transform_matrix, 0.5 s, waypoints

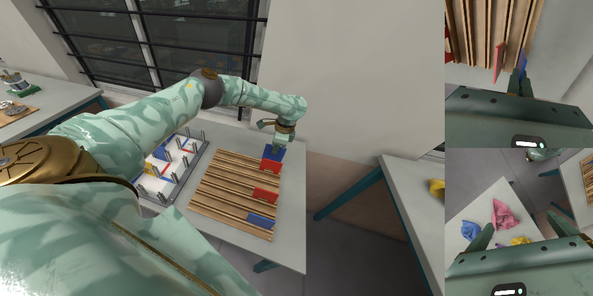R 404 -412 460, 0 0 -100, 0 100 0, 110. L 596 159 112, 0 0 -100, 94 35 0, 3. Base. Head 41 48. Camera 131 51 593, 51 44 -74, 65 -76 0
right matrix: -1.000 0.001 -0.004 0.404 0.001 1.000 0.001 -0.412 0.004 0.001 -1.000 0.460; gripper: 0.110
left matrix: -0.345 0.938 0.002 0.596 0.938 0.345 0.005 0.159 0.004 0.003 -1.000 0.112; gripper: 0.003
base: 0.000 0.000 0.000
head: 0.708 0.831

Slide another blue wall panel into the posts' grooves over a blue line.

right matrix: -1.000 0.001 -0.003 0.403 0.001 1.000 0.001 -0.412 0.003 0.001 -1.000 0.461
left matrix: -0.466 0.885 0.000 0.587 0.885 0.466 0.009 0.183 0.008 0.005 -1.000 0.196; gripper: 0.000
